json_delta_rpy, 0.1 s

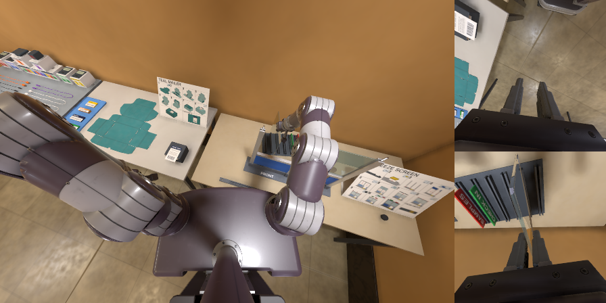R 592 -343 975, 42 -2 -91, 8 100 1, 14. L 172 383 1130, 3 22 -98, -100 -1 -4, 28. Base. Head 0 62. Camera 7 0 1777, 47 0 -88, 0 -100 0

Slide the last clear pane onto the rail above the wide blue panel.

{"right": {"grip": 0.00}}
